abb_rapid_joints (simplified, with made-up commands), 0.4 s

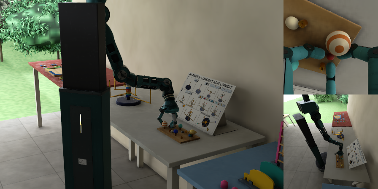R joints 62 13 67 -40 -75 -95, 199 -369 15, 0 1 -100, 75 66 0, 24, tips 0 -21 137, 18 10 137, -18 10 136. Torso joints 772. Base. Camera -1693 -825 769, 91 30 -28, 32 -95 0
MoveAbsJ [62.0,13.3,67.5,-40.3,-74.6,-94.6], v10, fine, tool0;
g_MoveTo 24.3;
Set_thumb [0.0,-20.9,136.6];
Set_index [17.5,10.1,136.5];
Set_middle [-17.6,10.1,136.4];
Set_torso [772.2];
Set_base [0.0,0.0,0.0];

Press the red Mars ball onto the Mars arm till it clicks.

MoveAbsJ [61.9,13.8,64.7,-40.9,-72.8,-92.9], v30, fine, tool0;
g_MoveTo 24.5;
Set_thumb [0.0,-20.0,135.8];
Set_index [18.0,9.9,136.7];
Set_middle [-18.0,9.9,136.5];
